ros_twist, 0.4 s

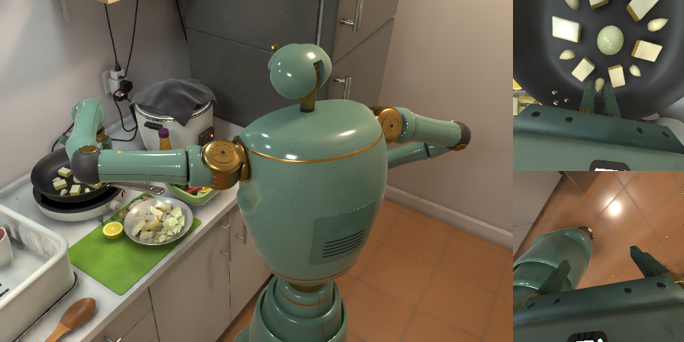R 182 -321 711, 0 0 -100, 0 -100 0, 110. L 460 507 957, 0 0 -100, 94 -34 0, 14. Base. Camera -798 551 1869, 71 -33 -61, -41 -91 1

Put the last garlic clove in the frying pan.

right_twist: {linear: {x: 0.000, y: 0.000, z: 0.000}, angular: {x: 0.00, y: 0.00, z: 0.00}}
right_gripper: {position: 0.110}
left_twist: {linear: {x: 0.000, y: 0.000, z: -0.044}, angular: {x: 0.00, y: 0.00, z: 0.00}}
left_gripper: {position: 0.011}
cmd_vel: {linear: {x: 0.000, y: 0.000}, angular: {z: 0.000}}
